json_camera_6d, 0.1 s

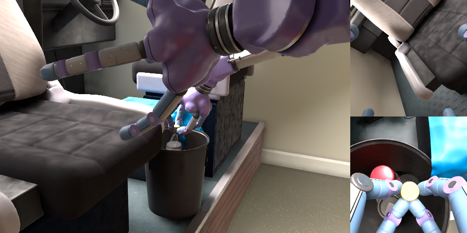R 13 48 1293, -43 77 47, 88 24 41, 17, tips 0 -26 176, 27 5 177, 0 11 169, -10 0 169. L -97 -81 535, -82 12 55, 52 -23 82, 195, tips 0 110 179, 110 0 179, 0 -110 179, -110 0 179. Camera 713, 1 -95 -30
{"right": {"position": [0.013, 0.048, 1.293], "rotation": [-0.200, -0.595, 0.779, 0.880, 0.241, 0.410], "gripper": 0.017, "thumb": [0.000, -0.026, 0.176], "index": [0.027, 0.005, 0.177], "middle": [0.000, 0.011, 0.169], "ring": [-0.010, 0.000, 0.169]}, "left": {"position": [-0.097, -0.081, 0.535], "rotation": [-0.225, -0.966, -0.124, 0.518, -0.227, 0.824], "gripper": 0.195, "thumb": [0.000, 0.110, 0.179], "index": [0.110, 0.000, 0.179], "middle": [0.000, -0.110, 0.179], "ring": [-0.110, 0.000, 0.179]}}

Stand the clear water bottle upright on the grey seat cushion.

{"right": {"position": [0.012, 0.051, 1.295], "rotation": [-0.176, -0.597, 0.783, 0.887, 0.248, 0.389], "gripper": 0.002, "thumb": [0.000, -0.007, 0.166], "index": [-0.001, -0.010, 0.161], "middle": [0.000, 0.004, 0.165], "ring": [-0.002, 0.000, 0.164]}, "left": {"position": [-0.097, -0.081, 0.535], "rotation": [-0.225, -0.966, -0.124, 0.519, -0.227, 0.824], "gripper": 0.195, "thumb": [0.000, 0.110, 0.179], "index": [0.110, 0.000, 0.179], "middle": [0.000, -0.110, 0.179], "ring": [-0.110, 0.000, 0.179]}}
